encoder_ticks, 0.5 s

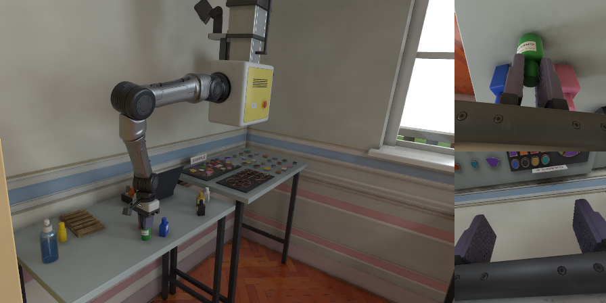R joints 121 73 -84 140 -57 105 -109, 281 -300 1420, 0 0 -100, 0 100 0, 94. L joints 3 89 -83 112 24 -25 -25, 101 507 900, 0 0 -100, 100 -5 0, 17. Torso joints 560. Base. Camera -643 1210 1476, 48 -84 -26, -85 -52 7
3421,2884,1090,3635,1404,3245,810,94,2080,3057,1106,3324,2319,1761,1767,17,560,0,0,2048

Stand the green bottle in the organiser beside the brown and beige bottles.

3421,2884,1090,3635,1404,3245,810,94,2108,3158,1188,3445,2503,1695,1633,0,560,0,0,2048
